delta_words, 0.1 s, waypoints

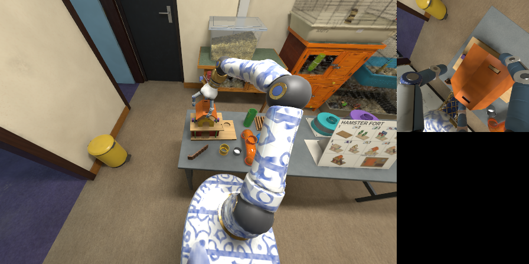R 16 533 561, -38 92 -2, 92 38 6, 114, tips 0 -42 146, 71 38 144, -64 35 146. Base. Camera 785, 0 82 58, 100 0 0

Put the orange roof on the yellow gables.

R left 1 down 21 tipaway 1 cw 1 close 15t500501500i488497503m513499502 B500500500
